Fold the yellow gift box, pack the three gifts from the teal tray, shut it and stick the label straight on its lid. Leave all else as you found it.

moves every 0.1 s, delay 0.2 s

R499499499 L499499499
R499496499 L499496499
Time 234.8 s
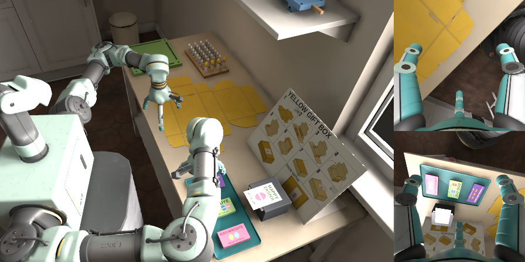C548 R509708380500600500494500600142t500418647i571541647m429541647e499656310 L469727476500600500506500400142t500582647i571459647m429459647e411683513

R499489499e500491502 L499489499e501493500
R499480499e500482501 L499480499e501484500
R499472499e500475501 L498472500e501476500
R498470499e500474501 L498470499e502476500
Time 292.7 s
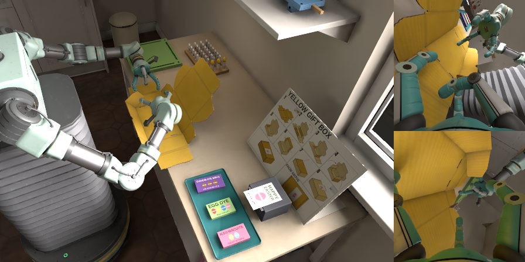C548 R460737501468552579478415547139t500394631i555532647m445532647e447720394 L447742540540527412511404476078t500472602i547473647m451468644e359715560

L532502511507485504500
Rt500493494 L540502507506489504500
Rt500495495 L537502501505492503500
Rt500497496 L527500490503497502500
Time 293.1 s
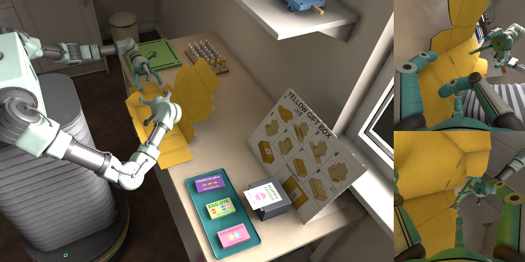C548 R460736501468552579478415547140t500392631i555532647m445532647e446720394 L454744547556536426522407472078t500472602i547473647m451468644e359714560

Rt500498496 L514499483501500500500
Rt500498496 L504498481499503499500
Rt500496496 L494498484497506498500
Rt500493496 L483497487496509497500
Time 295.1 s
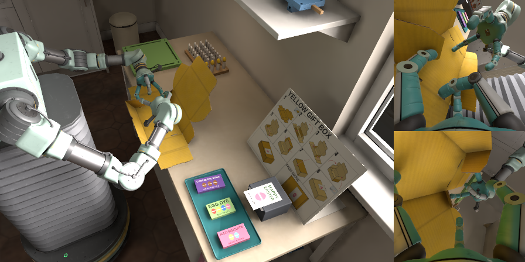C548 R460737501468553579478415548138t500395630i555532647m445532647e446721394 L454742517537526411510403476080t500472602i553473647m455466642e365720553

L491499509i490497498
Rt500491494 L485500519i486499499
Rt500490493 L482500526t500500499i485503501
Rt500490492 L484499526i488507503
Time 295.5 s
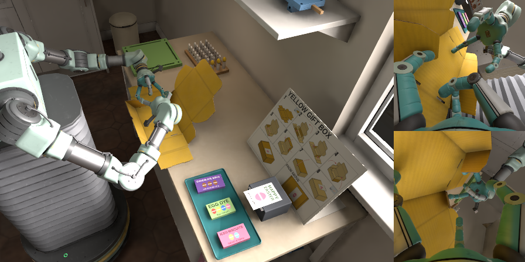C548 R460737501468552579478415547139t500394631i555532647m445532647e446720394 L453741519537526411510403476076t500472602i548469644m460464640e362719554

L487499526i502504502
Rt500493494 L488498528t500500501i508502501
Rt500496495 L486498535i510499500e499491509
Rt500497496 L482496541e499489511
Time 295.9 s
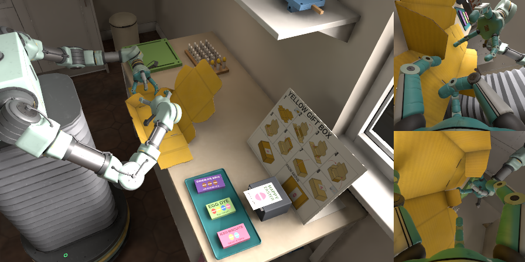C548 R460736501468552579478415547140t500393631i555532647m445532647e447720394 L447742529537526411510403476069t500472601i538474647m460464640e359717558

L479495544501499499500e495491510
Rt500498497 L477493543504497496500e487494510
Rt500496496 L475493539508494490500i501500500
Rt500494496 L472492535514490482500
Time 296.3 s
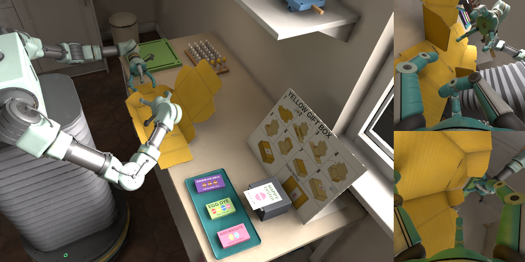C548 R460737501468553579478415548139t500395631i555532647m445532647e446720394 L440740544538526411509403475074t500472602i546473647m460464640e356714562

Rt500492496 L470491531520486475500
Rt500492496 L469491527525482469500
Rt500491495 L473492521524483471500e436524483
Rt500491493 L484495512515489482500
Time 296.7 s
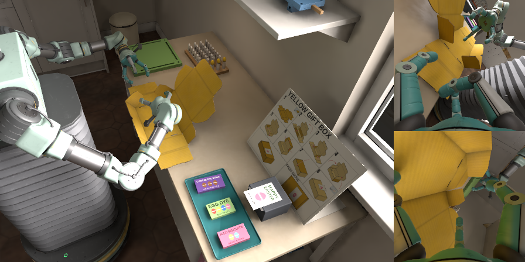C548 R460737501468552579478415548139t500394630i555532647m445532647e446720394 L430738557557532424492410456074t500472603i547473647m460464640e333718563

Rt500491493
Rt500493494 L501499500
Rt500495495 L501500499500500500500
Rt500496495
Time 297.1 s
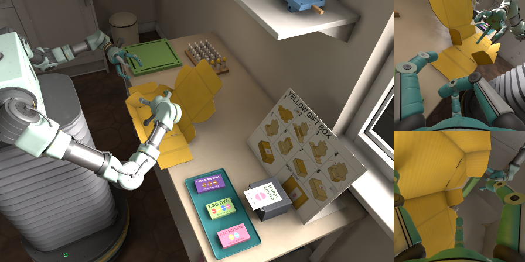C548 R460736501468552579478415547140t500393631i555532647m445532647e447720394 L424737562572531438481423439074t500472602i547473647m460464640e324722559

Rt500497495
Rt500498496 L498506500
Rt500497497 L495522504
Rt500494497 L493534506
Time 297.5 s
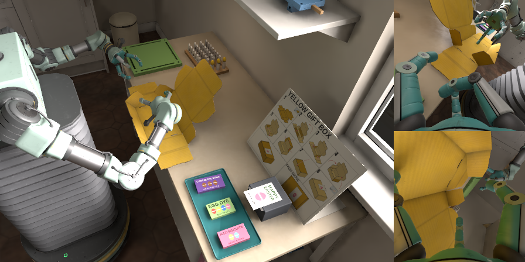C548 R460737501468553579478415548139t500395630i555532647m445532647e446720394 L425737562572531438481423439074t500472603i547473647m460464640e323722559

Rt500493496 L494535505
Rt500492496 L497527499
Rt500491495 L502518492
Rt500491494 L506512483
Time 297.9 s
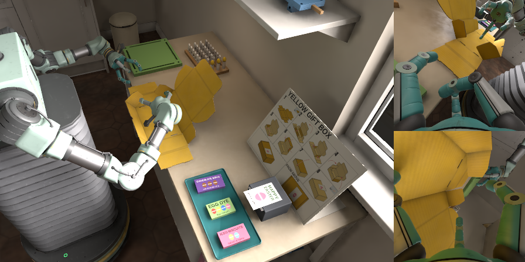C548 R460737501468552579478415548139t500394630i555532647m445532647e446720394 L422748564572531438481423439072t500472602i547473647m462467639e325725556

Rt500491493 L511504475
Rt500492493 L511498474
Rt500494495 L508492480
Rt500496495 L504484489e500502498
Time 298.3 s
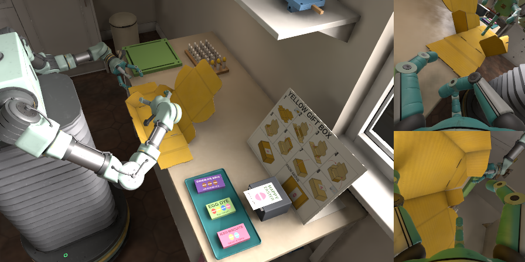C548 R460737501468552579478415548140t500393631i555532647m445532647e447720394 L425752558572531438481423439074t500472602i547473647m460464640e325728553

Rt500497496 L502476495e498497504
Rt500498496 L504469498495497503500e498493509
L508465501487492509500e498488514
Rt500495496 L513467502478490516500e504484517
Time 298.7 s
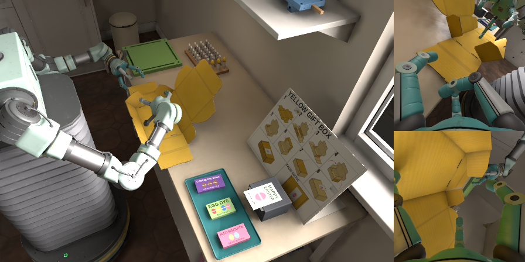C548 R460737501468553579478415548139t500395630i555532647m445532647e447721394 L427746554572531438482423439075t500472603i547473647m459463640e324728553

Rt500492496 L516473502473492521500e515481520
Rt500493496 L518479499474498522500e526479520
Rt500492496 L518482495479505520500e536479518
Rt500491494 L517483489485513515500
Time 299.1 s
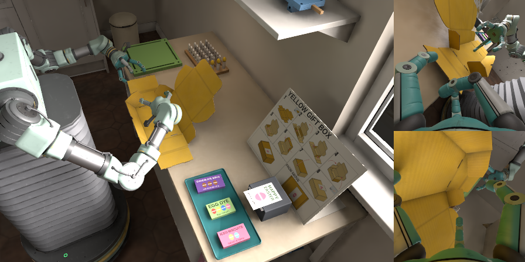C548 R460737501468552579478415547139t500394630i555532647m445532647e446721394 L432735554573529437504407462075t500472602i547473647m459462640e328721560

L516482483491520509500
Rt500491493 L516481478495524504500
Rt500492493 L515481475498524501500
Rt500494494 L514483472500518499500
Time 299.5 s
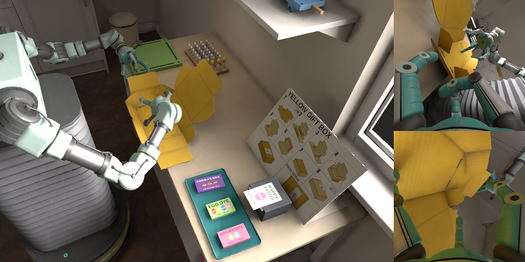C548 R460737501468552579478415548140t500393631i555532647m445532647e447720394 L437729550555527421515404478075t500472603i547473647m459462640e345713565

Rt500496495 L512485470501510499500m500501500
Rt500497496 L512486468500504499500
L511487467
Rt500494496 L511489469
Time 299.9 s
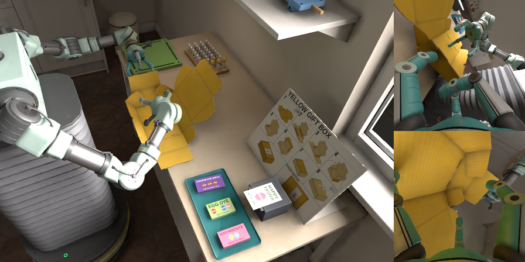C548 R460737501468553579478415548139t500394630i555532647m445532647e446720394 L442723540538526411510403476075t500472602i547473647m460464640e356710565

Rt500492495 L509491474500500500500i501501500
L506494482i500502501e507506493
Rt500491494 L503496491
L498500503i499502501
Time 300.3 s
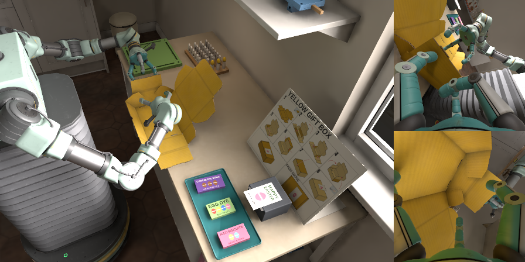C548 R460737501468552579478415548139t500394630i555532647m445532647e446720394 L447720530537526411510403476075t500472603i547472647m460464640e358712563

Rt500491493 L493504519i498502500
L488509532i497501499
Rt500492493 L485514539i497499498
Rt500493494 L486519534500499500500i498498498
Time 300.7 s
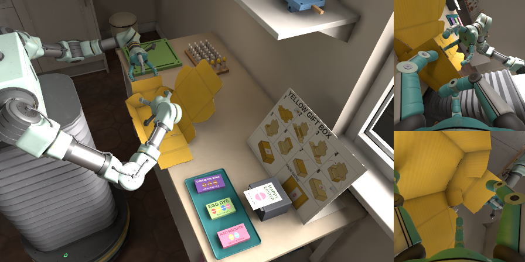C548 R460737501468552579478415547140t500393631i555532647m445532647e447721394 L445720533537526411510403476074t500472602i547474647m460464640e357712564

Rt500494495 L492525521499497500500i501496499
Rt500495495 L497532508498494499500i503496500
Rt500496496 L501542501497489498500i503499501
Rt500497496 L501540499497487498500i502501501
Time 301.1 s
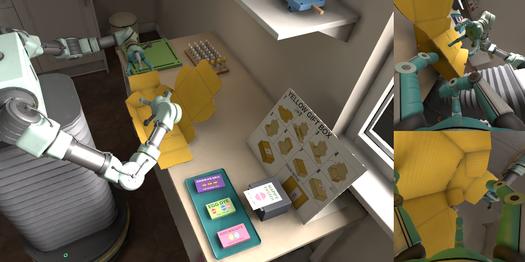C548 R460737501468552579478415548140t500393631i555532647m445532647e447720394 L441728544540525412510403478074t500472602i545472645m460464640e354712564

Rt500496496 L500526499498491499500i500502501
Rt500494496
Rt500492495
Li500501500
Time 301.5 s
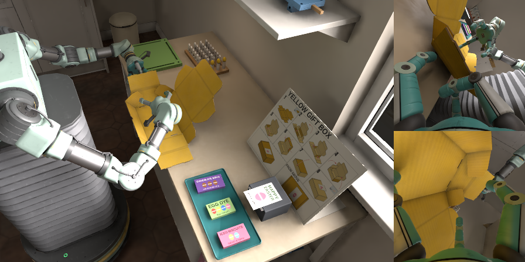C548 R460737501468553579478415548138t500395630i555532647m445532647e446721394 L442741544551521416511402482075t500472603i547472646m460464640e350719560

Rt500491494
Lt500500498
Rt500491493 Lt500500497
Rt500491493 L501499499t500500499
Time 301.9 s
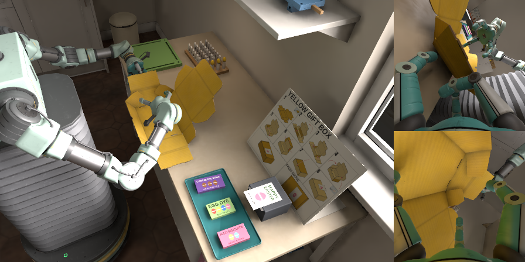C548 R460737501468552579478415547139t500393631i555532647m445532647e447721394 L442741544551521417511402482075t500472602i547473647m460464640e350719560

Rt500492493 L501499498t500500501
Rt500493494 Lt500500502
Rt500496495 Lt500500503
Rt500498496 L500499499
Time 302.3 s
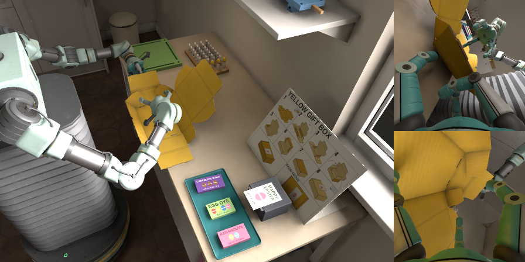C548 R460736501468552579478415547140t500393631i555532647m445532647e447720394 L442741544551521417511402482075t500472601i547473647m460464640e350719560

Rt500498497 Lt500501500
Rt500497497 Lt500501498i508495500m492506504
Rt500494496 Lt500501497i509495501m495509505
Rt500492495 Li517490497m487503502
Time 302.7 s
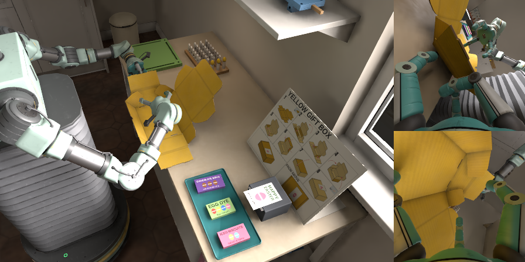C548 R460737501468553579478415548138t500395630i555532647m445532647e446721394 L442741544551521417511402482075t500472603i547473647m459464640e351719560

Lt500499500i520488494m479493497
Rt500492495 Lt500499498i520488493m480490496
Rt500491494 Lt500499497i519489491m482490495
Lt500500495i515492493m487493497
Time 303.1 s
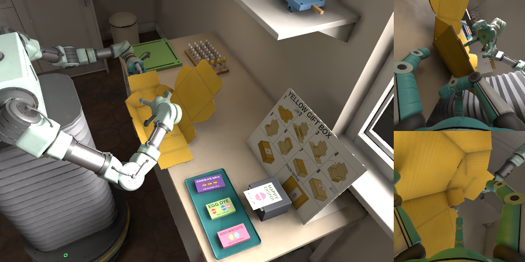C548 R460737501468552579478415547139t500394630i555532647m445532647e446721394 L442741544551521417511402482098t500472601i566462644m442466642e350719560

Rt500491493 Lt500502497i511494494m490495498
Rt500491493 Lt500505501i508495496m492496498
Lt500507503i507496497m493496498
Rt500493494 Lt500503501i506496497m493496498
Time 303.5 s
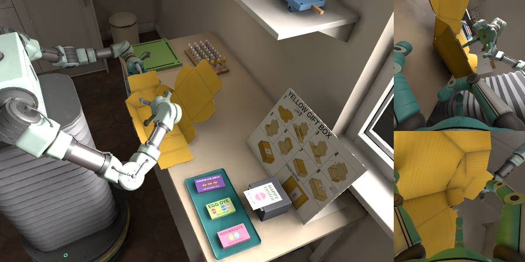C548 R460737501468552579478415547140t500393630i555532647m445532647e447721394 L442741544551521417511402482123t500473596i584452636m426457639e350719560

Rt500494495 Lt500498501i506497496m494496498
Rt500497496 Lt500495502i506496495m494496498
Rt500497496 Lt500494503i506496495m494496497
Rt500497496 L500500498499500500500t500493504i505497496m494496497
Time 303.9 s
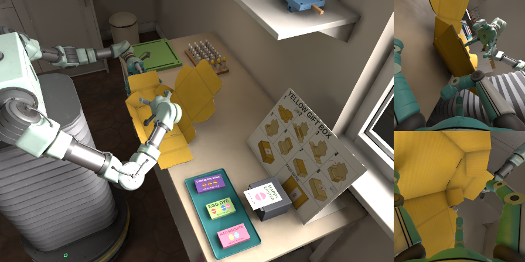C548 R460737501468552579478415548140t500393631i555532647m445532647e447720394 L442741544551521417511402482133t500476599i591448632m418453636e351719560

Rt500498497 L503504492496504498500t500493505i504498497m494497496
Rt500495496 L507509484493508497500t500495506i502499498m494497496e532505482
Rt500492495 L510508477494510497500t500500504m494497496e538506478
L510505474496509498500t500504501
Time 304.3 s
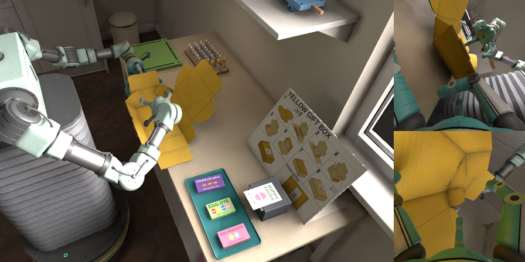C548 R460737501468553579478415548138t500395630i555532647m445532647e446721394 L442742543549518415509402485142t500467604i597444627m411448633e355720557

L509502474498507499500t500509503m495497496
Rt500491494 L508502474499505499500t500512505m496498496
L508501476t500511507m497498497
Rt500491493 L507500478500502500500t500507506
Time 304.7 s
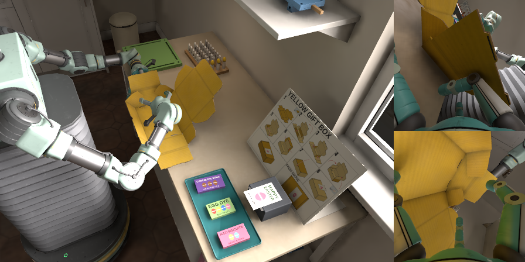C548 R460737501468552579478415548139t500394630i555532647m445532647e447721394 L446744534540512409505401490142t500472608i596444628m405445629e364722551

Rt500491493 L507499480t500501504
Rt500492493 L507499480
Rt500493494 L506500482
Rt500495495 L505499485
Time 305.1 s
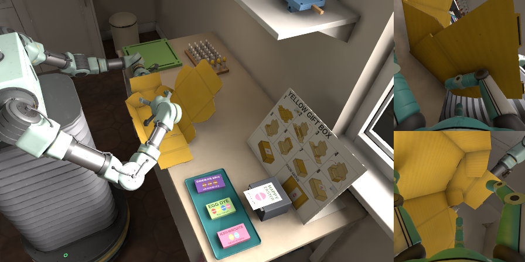C548 R460736501468552579478415547140t500393631i555532647m445532647e447721394 L449744526538511408504401490142t500480615i596444628m404444628e366723549

Rt500497496 L503497489
Rt500498496 L502494492499500499500
L501488495498500499500
Rt500495496 L500483496496500498500i502500498m498499498
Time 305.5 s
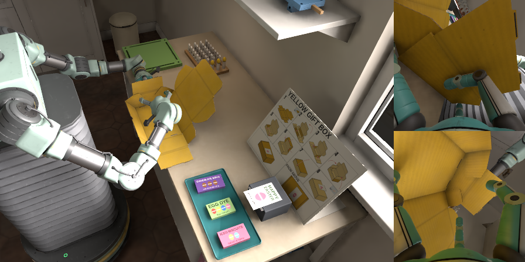C548 R460737501468553579478415548139t500394630i555532647m445532647e447721394 L451744521538511408505401490142t500478614i597444628m404444628e365725547

Rt500493496 L500479496496500498500i503501498m497500498
L500479495496500498500i504503498m497500498
Rt500493496 L501480494i504504498m498502499
Rt500492495 L501481494i503505500m502503503
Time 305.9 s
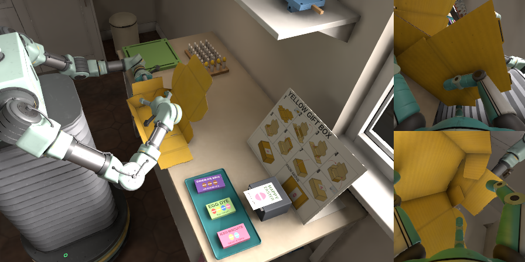C548 R460737501468553579478415548139t500394629i555532647m445532647e447721394 L451739521538508408504400493142t500478613i598442626m401442625e364725548

L501481493
Rt500492495 L502481493
Rt500491494 L502486494498500499500i493498504m503501503
Rt500491493 Li490495505m505501504
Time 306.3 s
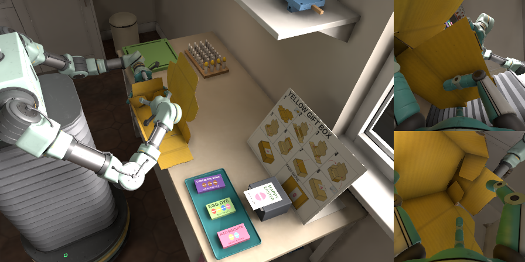C548 R460737501468552579478415548140t500393630i555532647m445532647e447721394 L451734520538507408503400494142t500478612i604445622m400443625e363725549

Rt500493493 Li489492505m506501505
Rt500495495 Li489494504m506502505
Rt500497496 Li493497503m505503504
Rt500498497 Li496504504m504504504
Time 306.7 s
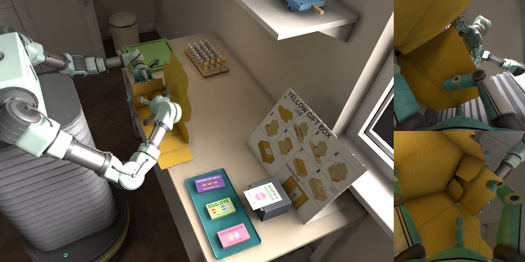C548 R460736501468553579478415548140t500392630i555532647m445532647e447720394 L451731520539506408502400494142t500478613i595439626m403443627e362724549

Lt500505509i504509502m501504502
Rt500498497 L501498495t500508514i508510499m496503499
Rt500496497 Lt500511517i510509496m493501496
Rt500493496 Lt500514519i508505496m494500496
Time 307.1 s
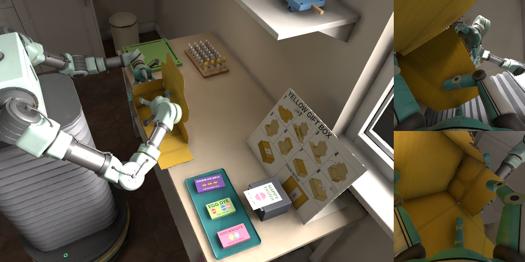C548 R460737501468553578478415548139t500394630i555532647m445532647e447721394 L451731520539506408502400494142t500478613i595443629m406446630e363724549

Lt500514517i503499497m497497497
Rt500492495 Lt500508509i498495499m502498500
Rt500491494
Rt500491493
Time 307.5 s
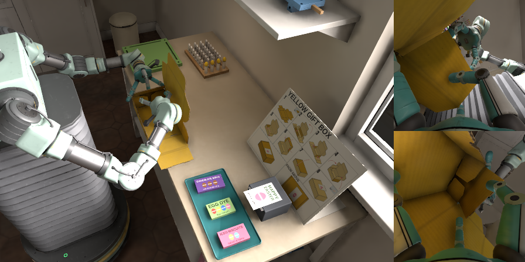C548 R460737501468553579478415548139t500394630i555532647m445532647e447721394 L451731519538505408503400495142t500490630i603447624m399445625e363724549

Rt500491493 Lt500485480i498497500m501499500
Rt500492493 Lt500481478i498496500m500498499
Rt500494495 Lt500482479i499495499m499496498
Rt500497496 Lt500488480m498496497
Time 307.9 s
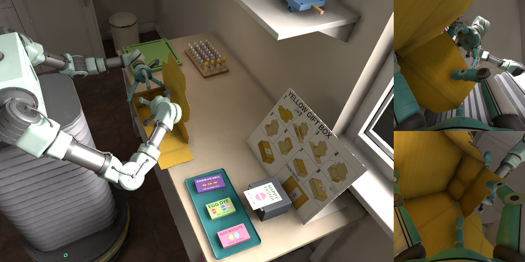C548 R460736501468552579478415548140t500393631i555532647m445532647e447721394 L451731519539505408502400495142t500484623i597444627m403445627e363724549

Lt500497489i499500501
Rt500498496 Lt500505502i499504503m502501502
Rt500498497 Lt500507511i500505502m502503503
Rt500495497 Lt500512523i500506503m502504503
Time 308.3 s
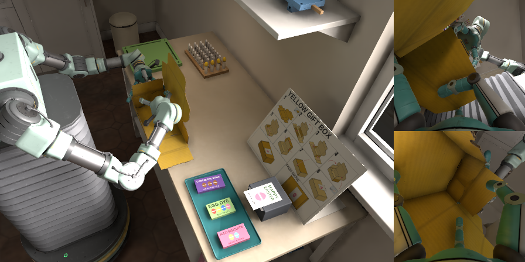C548 R460737501468553579478415548139t500394630i555532647m445532647e447721394 L451731519538505408502400495142t500469600i599440624m400440623e363725549

Rt500492496 Lt500512520i499507503m503506504
Lt500518523i497506504m504506505
Rt500491494 Lt500524524i496503504m503504504
Rt500491493 Lt500525522i495499503m501500501
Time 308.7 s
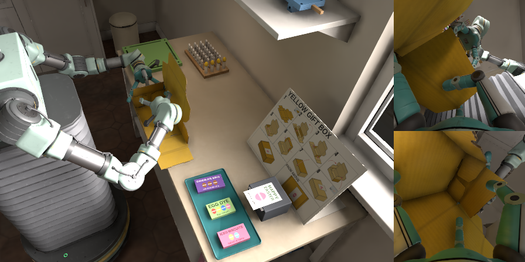C548 R460737501468553579478415548139t500394630i555532647m445532647e447721394 L451731519538506408502400495142t500480619i599446627m403446628e363724549

Rt500491493 Lt500519517i496495501m500497499
Lt500504507i497492499m500495498
Rt500493494
Rt500494495
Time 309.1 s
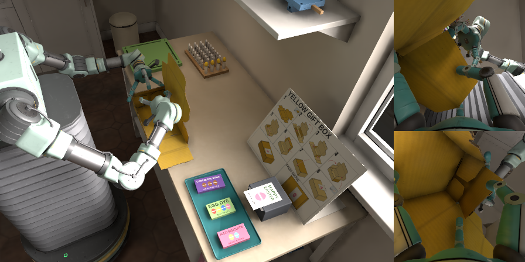C548 R460736501468552579478415548140t500392630i555532647m445532647e447720394 L451731519539505408502400495136t500506644i596445628m403445627e363724549

Rt500496496 Li503505500m500502501
Rt500498496 Li504509500m501504502
Li505512501m501505503
Rt500498497 Li504510500m502505503
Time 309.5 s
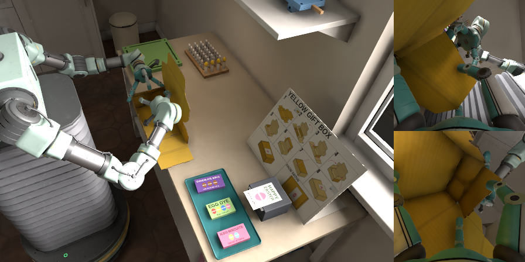C548 R460737501468552579478415548140t500393631i555532647m445532647e447721394 L451730519538505408502400495138t500504645i598442626m402443626e363724549

Rt500496497 Li503504499m501502502
Rt500492496 Li500498499m501500501
hold
Rt500492495 L500502498i497492499m501497499
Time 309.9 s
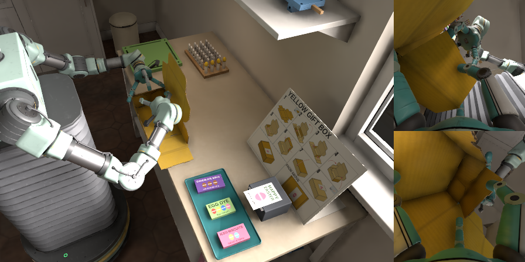C548 R460737501468553579478415548138t500395630i555532647m445532647e447721394 L451731519538505408503400496135t500504645i600450627m402446627e363725549

Rt500491493 L500510498i496489498m502496499
Rt500490493 L500516498i496488497m502495499
L500518498i497490497m501494498
Rt500492493 L500516499i499496498m498494496
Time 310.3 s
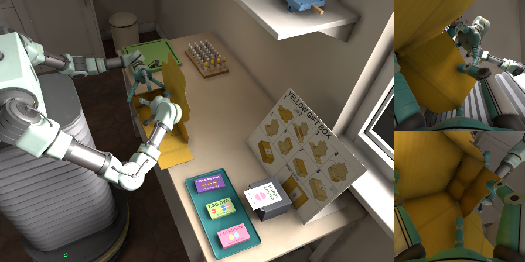C548 R460737501468552579478415548140t500393630i555532647m445532647e447721394 L451733519538505408502400496136t500504645i597441626m404444628e363725548

Rt500495494 L499514499i502503500m497497496e505503492
R495511501501501503500t500495494 L499510499
R494509505497501501500t500497496 L499507498i506511500m499508503
R491509510493500500500t500499497 Li506511500m496509501
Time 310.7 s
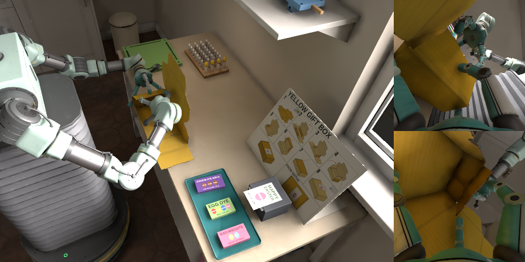C548 R460737501468553579478415548140t500393631i555532647m445532647e447720394 L451738519538505408502400496141t500506646i595438626m401439623e365726546

R490509513491500499500 Li506511500m495508500
R490510513489501498500t500498498 L500499499i504504499m497504499
R491510512488501497500t500496498 L499498500i498496500m501499500
R492511512488501497500t500495498 L499494500i496493501m505492501
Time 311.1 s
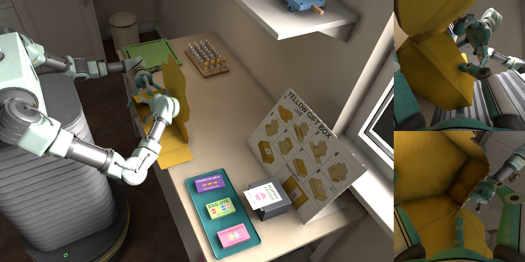C548 R458739504470563572474423558141t500392627i555532647m445532647e450717400 L451739519538505408502400496140t500506646i602451626m397448625e365726546

R494512511488501497500 L499490499
R496510508490501497500t500496498 L500485498t500495497i497491498m504492499
R497507503t500497498i500498500 L500481498i496491498m504494500
Rt500499499i499496500m501498500 L500482498m502497500
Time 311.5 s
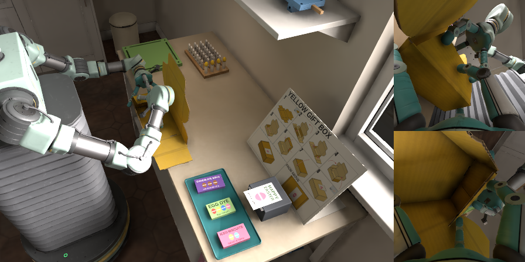C548 R456743509475576560470435570142t500387625i555533646m445533647e452712407 L451737519538505408502400495137t500502644i599444626m401442625e364726546

Rt500502501i498495500m501497500 Li499497499m499501499
Rt500504502i498494501m502496500 Li504503498m496506499
Rt500504502i497494501m502496501 Li508510498m493510499
hold
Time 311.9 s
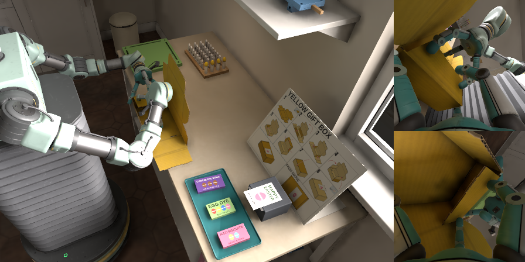C548 R456744509476578558470437572142t500386625i556532646m444532646e453712408 L451732519538505408502400495136t500499642i595437626m403439625e363725548

Li505504498m498499498
Lt500486488i502499497m502496499
Lt500479481i500496498
Lt500481481i497498501m503499502
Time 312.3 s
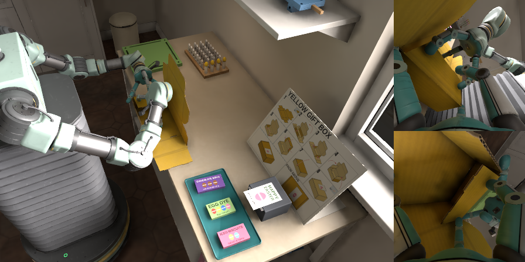C548 R456744509476578558470437572142t500389626i556530646m444531647e453712408 L451732518538505408502400496137t500499642i600447626m399446625e363725548

Lt500488484m501499501
Lt500494486i498500502
Lt500497489
hold
